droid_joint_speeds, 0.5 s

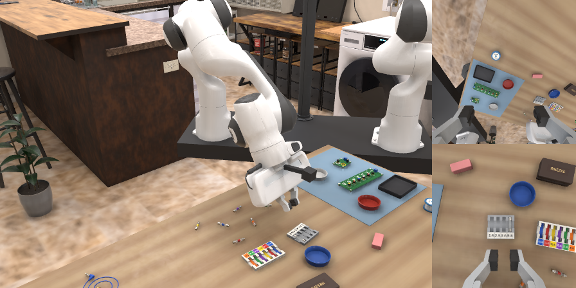R joints -2 45 32 99 -12 17 -209, 720 -10 84, 27 42 -87, 84 -55 0, 15. L joints 2 -3 1 121 0 62 77, 593 334 277, 0 0 -100, 96 -27 0, 80. Camera 1578 18 678, -87 -21 -45, -22 98 -4

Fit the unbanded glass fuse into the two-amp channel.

[-0.01, 0.04, 0.02, -0.02, -0.07, -0.02, 0.04, 0.81, 0.00, 0.00, 0.00, 0.00, 0.00, 0.00, 0.00, 0.00]
